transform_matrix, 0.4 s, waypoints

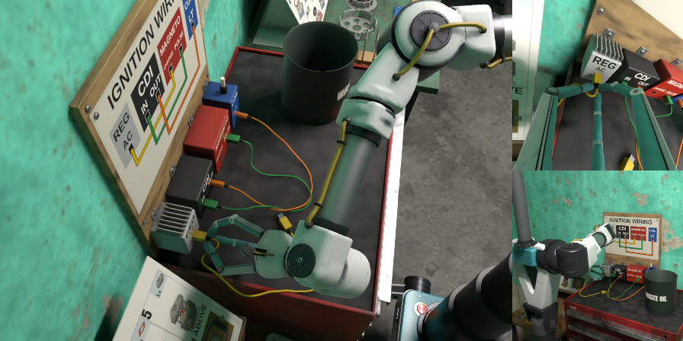R 655 160 62, 82 -20 -53, -24 -97 0, 10, tips 0 -16 201, 9 3 200, -7 5 200. Camera 457 485 857, 17 -53 -83, -96 -29 -1
matrix: 0.518 -0.238 0.822 0.655 -0.125 -0.971 -0.202 0.160 0.846 0.002 -0.533 0.062; gripper: 0.010; thumb: 0.000 -0.016 0.201; index: 0.009 0.003 0.200; middle: -0.007 0.005 0.200

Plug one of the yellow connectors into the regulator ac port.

matrix: 0.514 -0.239 0.824 0.653 -0.126 -0.971 -0.203 0.163 0.849 0.001 -0.529 0.061; thumb: 0.000 -0.010 0.200; index: 0.010 0.010 0.199; middle: -0.007 0.004 0.199
